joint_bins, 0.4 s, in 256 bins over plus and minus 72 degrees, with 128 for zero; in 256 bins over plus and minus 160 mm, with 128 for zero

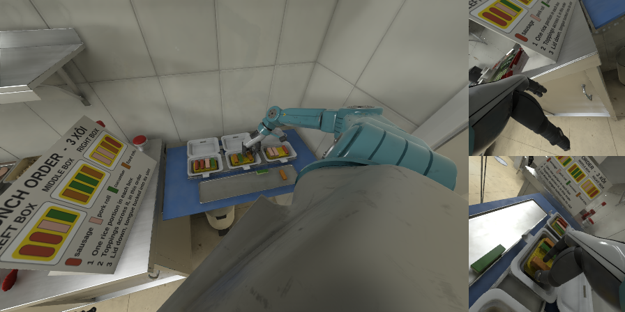R joints 7 71 -25 77 -64 54 97, 367 -478 55, 1 0 -100, 56 83 0, 12, tips 16 27 124, 15 66 126, 7 43 69. L joints -29 21 -8 135 -1 -65 23, 281 237 41, 0 0 -100, -100 0 0, 96, tips 15 12 123, 21 -106 124, 4 -106 125. Torso joints 424. Base. Head -48 49. Camera 86 -57 628, 44 -48 -76, -74 -67 0

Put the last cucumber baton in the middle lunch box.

126 135 130 133 133 131 133 37 128 126 128 128 130 128 128 128 129 128 128 128 128 128 128 128 255 128 128 128 128 128 128 128 128 128 128 128 128 128 128 128
